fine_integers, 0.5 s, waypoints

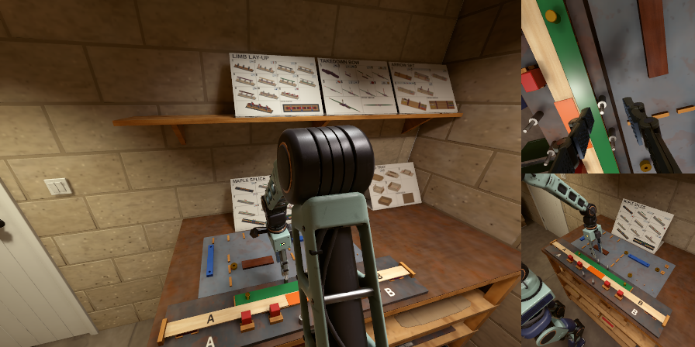R 457 -76 113, 0 -15 -99, 100 1 0, 48. Base. Camera 11 114 691, 90 -21 -39, -23 -97 0
45676,-7563,11258,21372,21534,-1645,4823,0,0,0

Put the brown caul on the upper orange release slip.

56386,-567,9344,22224,22226,-91,4823,-10,5,0
